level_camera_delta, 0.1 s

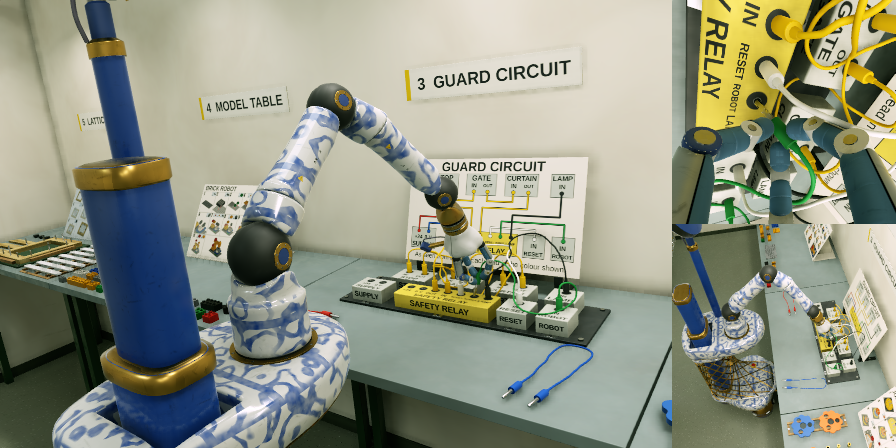R 291 481 1291, 33 90 27, 70 -43 57, 14, tips 0 -19 146, 12 4 146, -13 3 146. Base. Camera 1322, -3 24 97, 99 12 0

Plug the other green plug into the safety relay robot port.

R498503500500500500486i493499497m508500497 B500500500
